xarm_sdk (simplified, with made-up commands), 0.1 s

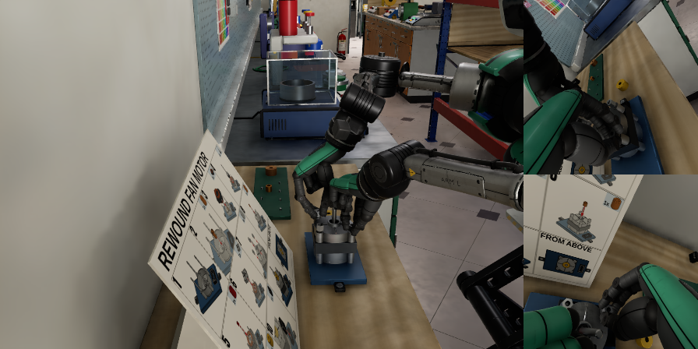R 492 -29 952, -14 14 -98, 93 -33 -18, 0, tips 15 39 124, 24 54 125, 5 53 124, -10 42 56, -22 41 51. L 435 34 951, 16 -15 -98, -17 97 -17, 0, tips 16 -40 123, 25 -54 125, 5 -54 125, -10 -43 56, -22 -41 51. Base. Camera 573 762 1363, 3 -92 -39, -100 -2 -3
right.set_servo_cartesian([492.2, -28.6, 952.0, -169.5, -5.0, 69.5])
right.set_gripper_position(0)
right.move_thumb(14.8, 38.8, 123.9)
right.move_index(24.5, 53.8, 124.5)
right.move_middle(5.3, 53.3, 124.0)
right.move_ring(-10.5, 42.2, 56.1)
right.move_little(-22.0, 41.5, 51.2)
left.set_servo_cartesian([434.6, 33.9, 950.6, -169.8, 7.3, -168.8])
left.set_gripper_position(0)
left.move_thumb(15.8, -40.3, 123.3)
left.move_index(25.5, -54.3, 125.1)
left.move_middle(5.4, -54.3, 124.7)
left.move_ring(-10.1, -42.5, 56.0)
left.move_little(-21.8, -41.5, 51.3)
base.move(0.0, 0.0, 0.0)

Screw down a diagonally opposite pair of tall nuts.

right.set_servo_cartesian([492.4, -28.7, 953.6, -169.9, -5.6, 73.0])
right.move_thumb(14.8, 37.8, 123.9)
right.move_index(24.5, 54.8, 124.5)
right.move_middle(4.3, 53.3, 124.0)
right.move_ring(-10.7, 42.4, 55.9)
right.move_little(-21.3, 40.7, 51.8)
left.set_servo_cartesian([433.7, 31.9, 952.2, -169.1, 6.5, -165.2])
left.move_thumb(15.8, -39.3, 123.3)
left.move_index(25.5, -55.3, 125.1)
left.move_middle(5.4, -55.3, 124.7)
left.move_ring(-10.6, -42.1, 56.2)
left.move_little(-21.4, -41.5, 51.2)
base.move(0.1, -0.1, 0.0)
